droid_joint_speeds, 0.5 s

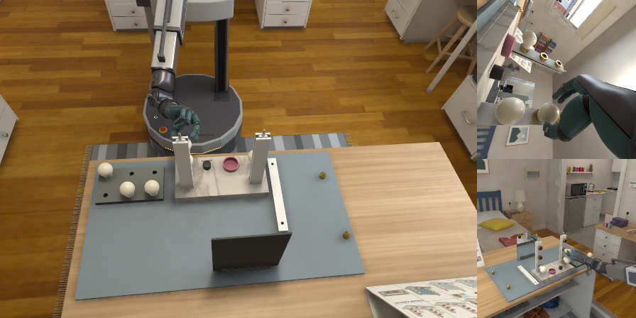R joints 5 68 124 -47 53 -22, 794 48 165, 100 -3 2, 2 88 47, 50, tips 15 15 122, 24 80 123, 6 80 123, -8 31 79, -18 32 70. Torso joints 638. Base. Camera 1414 148 973, -56 6 -83, 4 100 5

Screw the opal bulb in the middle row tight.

[-0.04, 0.30, -0.028, -1.75, -0.54, -0.18, 0.46, 0.000, 0.000, 0.000, 0.000, 0.000, 0.000, 0.000, 0.000, 0.000, 0.000, 0.000, 0.000, 0.000, 0.000, 0.000, 0.000, 0.000, 0.000, 0.000]
